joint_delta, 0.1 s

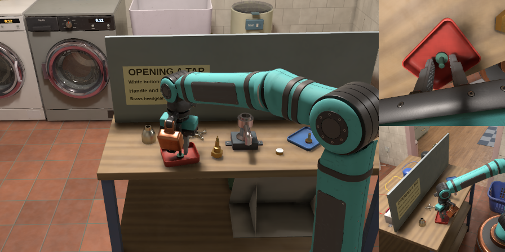R joints -15 -1 109 0 72 -124, 617 151 883, 0 0 -100, -66 -75 0, 28. Camera -413 582 1646, 78 -35 -52, -42 -91 -2

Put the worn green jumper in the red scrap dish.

R500500499500501500500
